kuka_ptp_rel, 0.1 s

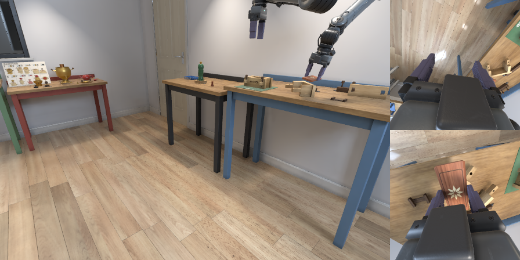R joints -14 63 -49 113 -16 -50 8, 216 -323 986, 21 -5 -98, 95 -24 21, 58. L joints 23 -8 -40 88 23 -112 19, 462 -34 1194, 0 0 -100, 0 -100 0, 94. Torso joints 757. Base. Camera 63 1051 1148, 54 -75 -37, -82 -58 -1

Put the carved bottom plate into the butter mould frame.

R: PTP_REL {A1 5.28, A2 -1.75, A3 0.92, A4 -3.81, A5 -8.95, A6 2.99, A7 -3.22}
R: GRIP(48.2)
